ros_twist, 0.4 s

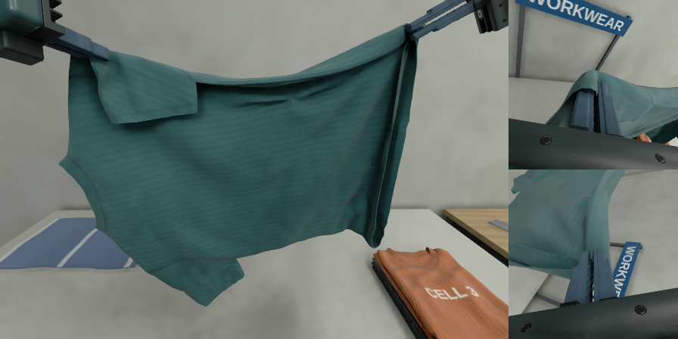R 534 -264 1541, 31 81 -50, 10 50 86, 4. L 519 249 1505, 88 -38 -29, -33 -92 20, 3. Base. Head 0 22. Camera 122 -1 1466, 93 0 -38, 0 -100 0

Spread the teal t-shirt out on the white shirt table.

right_twist: {linear: {x: -0.121, y: -0.007, z: -0.013}, angular: {x: 0.00, y: 0.00, z: -0.06}}
right_gripper: {position: 0.004}
left_twist: {linear: {x: -0.109, y: 0.004, z: -0.004}, angular: {x: -0.03, y: 0.16, z: -0.02}}
left_gripper: {position: 0.005}
cmd_vel: {linear: {x: 0.000, y: 0.000}, angular: {z: 0.000}}
head: {pan: 0.00, tilt: 0.00}
